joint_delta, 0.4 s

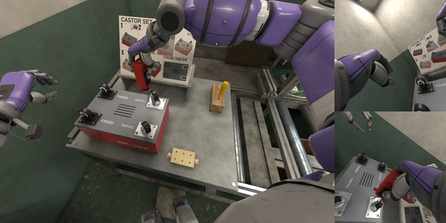R joints 101 41 -89 104 79 -55 22, 492 -45 345, 0 3 -100, 71 70 2, 35, tips 19 20 125, 24 71 126, 6 70 125, -10 43 57. L joints 15 70 -17 134 -3 -39 72, 475 242 360, 69 -12 -71, -70 12 -71, 17, tips 15 -31 124, 21 -63 125, 4 -63 126, -13 -64 121. Torso joints 529. Base. Head -17 53. Camera 88 -21 636, 57 -17 -80, -28 -96 0

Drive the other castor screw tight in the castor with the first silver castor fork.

R481508506486520521477485t503540484i498479494m499481492r500500500 L498501501500499501501501t500500500 B500500500 E500500
